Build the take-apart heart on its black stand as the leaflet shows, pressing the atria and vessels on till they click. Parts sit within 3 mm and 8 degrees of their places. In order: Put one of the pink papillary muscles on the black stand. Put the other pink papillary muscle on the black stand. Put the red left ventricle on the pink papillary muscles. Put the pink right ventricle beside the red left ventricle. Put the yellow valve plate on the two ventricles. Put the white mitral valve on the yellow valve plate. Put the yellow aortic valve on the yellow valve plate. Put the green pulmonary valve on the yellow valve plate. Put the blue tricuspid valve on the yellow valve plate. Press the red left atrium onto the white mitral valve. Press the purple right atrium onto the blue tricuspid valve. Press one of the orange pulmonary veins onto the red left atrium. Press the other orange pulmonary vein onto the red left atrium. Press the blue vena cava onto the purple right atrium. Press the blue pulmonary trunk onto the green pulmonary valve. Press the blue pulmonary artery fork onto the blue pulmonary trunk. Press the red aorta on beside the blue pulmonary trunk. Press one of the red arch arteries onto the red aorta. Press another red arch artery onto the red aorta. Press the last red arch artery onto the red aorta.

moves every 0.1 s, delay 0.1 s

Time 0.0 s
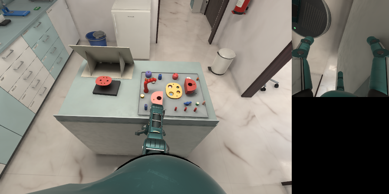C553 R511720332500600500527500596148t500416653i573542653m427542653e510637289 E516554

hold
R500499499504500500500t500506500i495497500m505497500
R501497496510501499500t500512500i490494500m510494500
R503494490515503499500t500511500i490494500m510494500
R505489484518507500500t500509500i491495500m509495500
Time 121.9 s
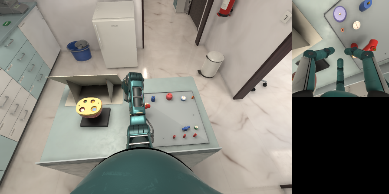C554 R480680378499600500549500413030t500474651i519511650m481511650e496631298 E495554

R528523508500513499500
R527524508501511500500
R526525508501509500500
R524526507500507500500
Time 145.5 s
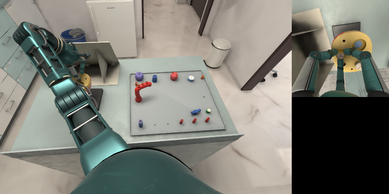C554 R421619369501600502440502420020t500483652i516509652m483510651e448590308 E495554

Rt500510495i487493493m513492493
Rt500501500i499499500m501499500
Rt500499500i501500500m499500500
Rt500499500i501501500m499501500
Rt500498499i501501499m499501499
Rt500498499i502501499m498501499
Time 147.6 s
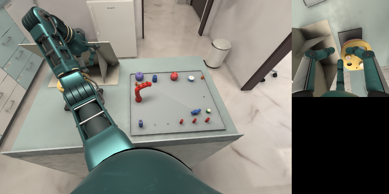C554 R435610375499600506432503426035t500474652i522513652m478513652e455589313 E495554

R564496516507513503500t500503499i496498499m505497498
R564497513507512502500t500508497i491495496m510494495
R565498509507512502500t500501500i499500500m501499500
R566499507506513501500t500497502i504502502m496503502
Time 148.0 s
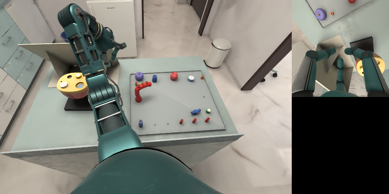C554 R461608382496599516420507440024t500479651i517510651m483510650e469597318 E495554

R566500504505513501500
R565501500504513500500
R565502497504513500500t500499500
R565503494503513500500
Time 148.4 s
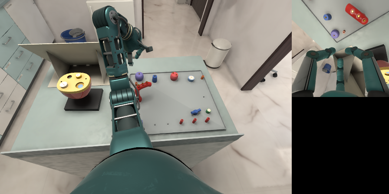C554 R488608384498597525410509456031t500476653i521512652m480512652e484603320 E495554

R564505490502512499500
R563505487502513499500
R563507484502513499500
R562508482501513499500
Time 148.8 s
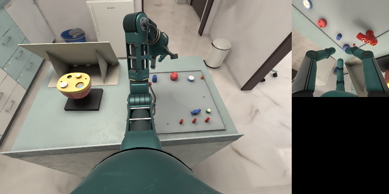C554 R516610381503596529404511474032t500476652i521512652m479512652e498608319 E495554

R560510479500513500500
R559511476500513500500
R557514473499513500500
R556515470497513500500
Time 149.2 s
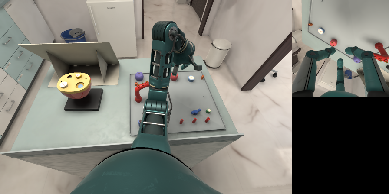C554 R541614372508595529401511493032t500476652i521512652m479512652e512613315 E495554

R554519468496513501500
R551522466494513502500
R547528465492513504500
R543532466490512506500
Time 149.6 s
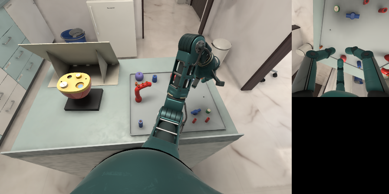C554 R564621359511597522401509511032t500476652i521512652m479512652e525617308 E495554

R537537469489510507500
R530540474489508507500
R520539481491506506500
R512536488494504504500
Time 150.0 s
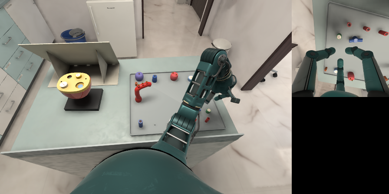C554 R580637345503600506403502525032t500476652i521512652m479512652e534619301 E495554

R505530494
R502523497499501500500
R500513499
hold
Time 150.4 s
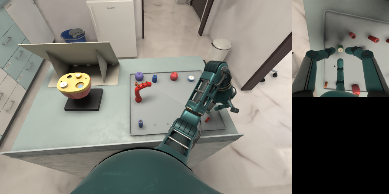C554 R583650342499600500404500528032t500476652i521512652m479512652e534622298 E495554

hold
hold
hold
R500505500
R500510500
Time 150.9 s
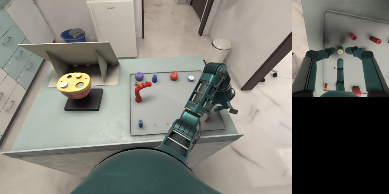C554 R583651342500600500404500528032t500476652i521512652m479512652e534623297 E495554

R499512500
R499510501
R499506501501500499500
hold
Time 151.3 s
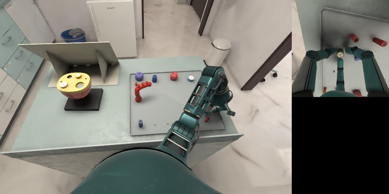C554 R583655342500600500404500528032t500476652i521512652m479512652e533624296 E495554

hold
Rt500503500i498499500m502499500
Rt500505500i496498500m504498500
Rt500505500
Rt500505500i496497500m504498500
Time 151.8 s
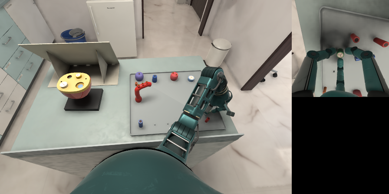C554 R583655342501600501404500528028t500478652i519511652m481511652e533625296 E495554

Rt500505500i496497500m504498500
Rt500505500i496497500m504498500
Rt500501500i499500500m501499500
Rt500507497i491495495m508495496
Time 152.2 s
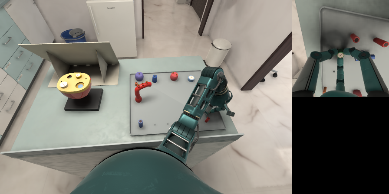C554 R583655342501600501404500529019t500483653i516509653m484509653e533625296 E495554

Rt500514492i482490488m517490489
Rt500519489i476486484m524486484
Rm523487485
R500499500
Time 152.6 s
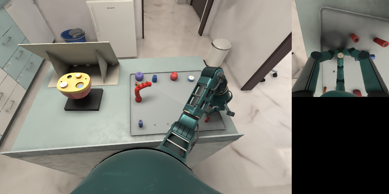C554 R583655342501600501404500529016t500485652i514508652m486508652e533625296 E495554

R500495500
R500491500
R500487500
R500486500
